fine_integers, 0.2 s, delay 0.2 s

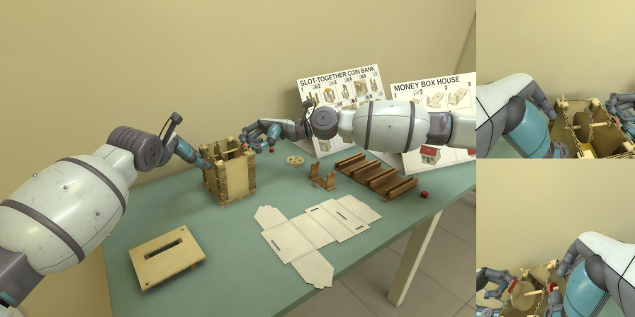R 893 -11 129, -11 92 -37, 99 12 0, 14, tips 24 34 133, 26 83 135, 8 55 93. L 869 141 134, 9 -70 -71, -99 -13 0, 29, tips 21 -24 153, 22 -92 155, 9 -54 93. Base. Camera 209 265 517, 81 -30 -51, -37 -93 -6
89309,-1085,12892,-13802,-15476,-9332,1441,2440,3392,13285,2565,8295,13520,849,5451,9279,86877,14093,13382,18910,-16563,7841,2903,2097,-2385,15316,2175,-9213,15474,868,-5443,9264,0,0,0

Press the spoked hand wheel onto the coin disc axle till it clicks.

89608,-3771,14452,-13795,-15482,-9326,1461,2445,3384,13276,2566,8298,13515,849,5455,9295,86858,14073,13371,18912,-16566,7838,2912,2105,-2355,15318,2111,-9156,15468,864,-5407,9192,-3,-3,-1
